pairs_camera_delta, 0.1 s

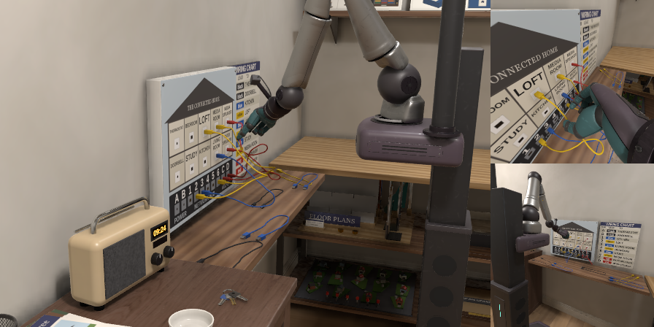R -14 -90 1741, -67 69 27, 9 -29 95, 14, tips 14 26 124, 15 67 125, 6 43 74, -10 41 66, -21 39 60. Base. Camera 624, 1 -97 -24

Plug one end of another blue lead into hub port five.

position x=+46 y=+35 z=-13 rotation rx=-1.6 ry=-12.2 rz=-2.8 grip=-1 thumb thumb_x=+0 thumb_y=+0 thumb_z=-1 index index_x=+1 index_y=+0 index_z=+0 middle middle_x=+0 middle_y=+0 middle_z=+0 ring ring_x=+0 ring_y=+0 ring_z=+0 little little_x=+0 little_y=+0 little_z=+0 | base forward=+0 left=+0 turn_left=+0.0
